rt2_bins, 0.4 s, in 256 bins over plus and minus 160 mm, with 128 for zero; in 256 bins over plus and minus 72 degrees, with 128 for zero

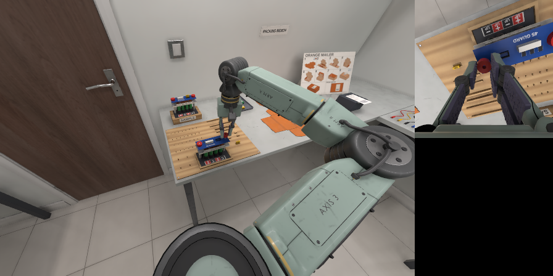R 685 -40 127, 0 0 -100, -9 100 0, 21. Base. Head 4 44. Camera 238 6 518, 72 5 -70, 7 -100 0

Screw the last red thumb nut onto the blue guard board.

0 128 128 121 128 128 128 227 128 128 128 128 128
